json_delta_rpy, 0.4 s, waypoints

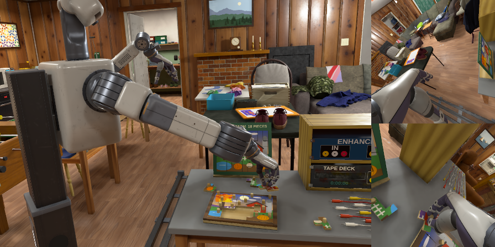R 634 -275 68, 1 0 -100, 79 -61 1, 3, tips 15 37 125, 24 54 125, 6 55 125, -10 41 58, -22 41 53. L 551 295 446, 0 0 -100, -100 0 0, 96, tips 15 12 123, 21 -106 124, 4 -106 125, -13 -107 122, -28 -104 102. Base. Camera -242 -1014 611, 55 80 -25, 82 -57 -6

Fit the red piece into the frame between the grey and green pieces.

{"right": {"position": {"x": -35.6, "y": -9.7, "z": -0.9}, "rotation": {"roll": -0.1, "pitch": -0.1, "yaw": 17.4}, "grip": 0.00, "thumb": {"thumb_x": 1.0, "thumb_y": 8.0, "thumb_z": -2.9}, "index": {"index_x": -1.2, "index_y": -4.7, "index_z": -1.7}, "middle": {"middle_x": -0.7, "middle_y": -4.1, "middle_z": -1.7}, "ring": {"ring_x": 0.0, "ring_y": 2.0, "ring_z": -1.0}, "little": {"little_x": 0.0, "little_y": 1.0, "little_z": -1.0}}, "left": {"position": {"x": 0.0, "y": 0.1, "z": 0.0}}, "base": {"forward": 0.1, "left": 0.1, "turn_left": 0.0}}
